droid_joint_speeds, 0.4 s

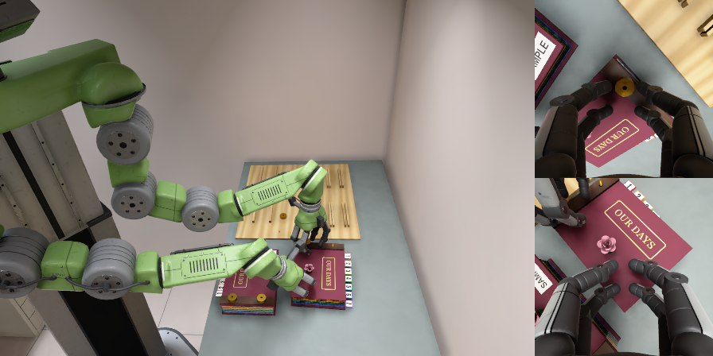R joints -56 39 17 31 39 -67 71, 404 422 67, 3 58 -82, 100 -5 0, 12, tips 18 -14 146, 18 14 147, -18 14 146, -18 -13 146. L joints 55 -9 58 57 130 134 -22, 330 547 66, 0 0 -100, 14 99 0, 31, tips 19 23 147, 18 -23 146, -18 -22 146, -18 23 146. Torso joints 693. Base. Camera 864 -88 904, -61 55 -57, 70 71 -7

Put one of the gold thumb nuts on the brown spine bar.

[0.00, 0.00, 0.00, 0.00, 0.00, 0.00, 0.00, 0.90, 0.000, 0.000, 0.000, 0.000, 0.000, 0.000, 0.000, 0.000, 0.003, 0.000, 0.000, 0.000, 0.06, 0.23, -0.37, 0.22, -0.10, 0.15, 1.80, 0.76, 0.000, 0.000, 0.000, 0.000, 0.000, 0.000, 0.000, 0.000, 0.000, 0.000, 0.000, 0.000, 0.000, 0.000, 0.000, 0.000]
